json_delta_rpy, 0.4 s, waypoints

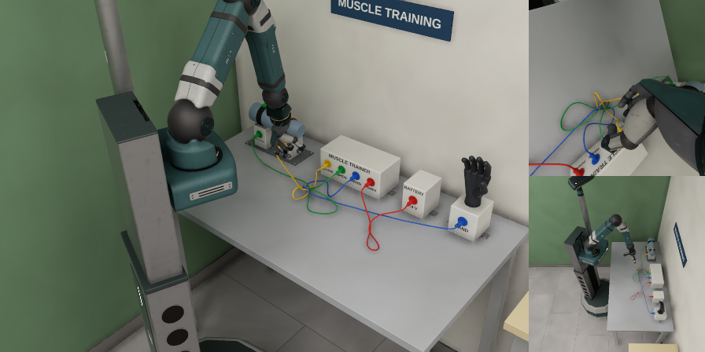R 436 183 180, 53 -38 -76, -33 73 -60, 24, tips 16 19 107, 16 74 108, 6 43 74. Base. Camera -283 -1299 1228, 31 77 -56, 91 -41 -6

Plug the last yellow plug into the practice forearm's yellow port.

{"done": true}
